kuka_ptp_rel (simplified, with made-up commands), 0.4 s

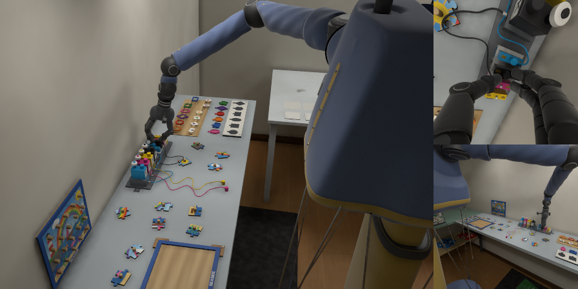R joints 83 59 -113 87 -48 -7 98, 800 -516 876, 24 4 -97, 92 33 23, 16, tips 0 -19 176, 15 20 178, -15 19 178. Torso joints 874. Base. Camera 265 1012 1842, 14 -84 -53, -99 -17 1

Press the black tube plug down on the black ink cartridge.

PTP_REL {A1 1.03, A2 0.68, A3 0.73, A4 0.37, A5 -1.90, A6 1.18, A7 -0.04}
GRIP(24.1)
SET_thumb({thumb_x 0.0, thumb_y 0.3, thumb_z 0.2})
